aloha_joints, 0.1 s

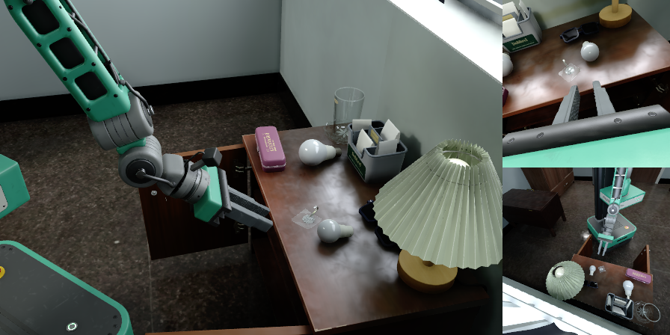R joints 45 22 48 95 4 -37 6, 442 -406 469, 52 -59 -61, -76 -65 -1, 26. Torso joints 226. Camera -162 -774 1110, 67 44 -59, 54 -84 -1
[0.781, 0.390, 0.839, 1.652, 0.068, -0.652, 0.099, 0.23, 0.226]

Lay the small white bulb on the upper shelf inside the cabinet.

[0.704, 0.413, 0.768, 1.583, 0.212, -0.433, 0.293, 0.60, 0.226]
